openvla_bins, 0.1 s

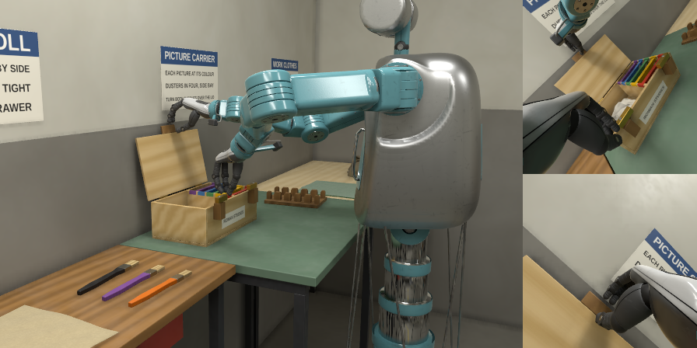R -272 -159 1600, -68 59 43, -60 -79 14, 26, tips 15 26 124, 21 68 125, 4 67 125. L -97 42 1397, -12 95 29, 70 29 -65, 5, tips 15 -33 124, 21 -53 126, 4 -54 125. Base. Camera 465, 1 -98 -18

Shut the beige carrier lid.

126 127 128 129 129 130 70 128 128 128 128 128 128 128 128 128 132 130 126 132 132 132 1 128 127 128 128 128 128 128 128 128 128 128 128
